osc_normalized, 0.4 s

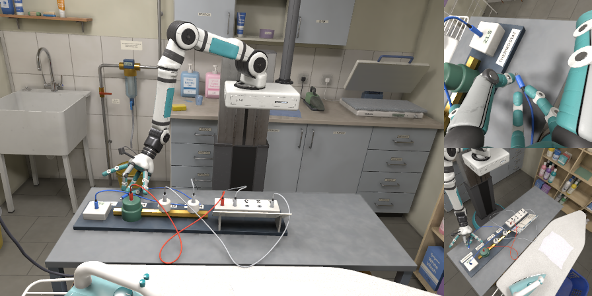R 430 -487 31, 60 -41 -69, -56 39 -73, 26, tips 0 -21 147, 112 -36 129, 12 17 147, -12 17 147, -113 -37 129. Base. Camera 1527 -186 706, -91 5 -40, 3 100 6

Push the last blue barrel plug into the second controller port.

[0.038, -0.021, -0.030, 0.000, 0.000, 0.000, 0.68, 0.000, 0.000, 0.000, 0.000, 0.000, 0.000, 0.000, 0.000, 0.000, 0.000, 0.000, 0.000, 0.000, 0.000, 0.000, 0.000, 0.000, 0.000]
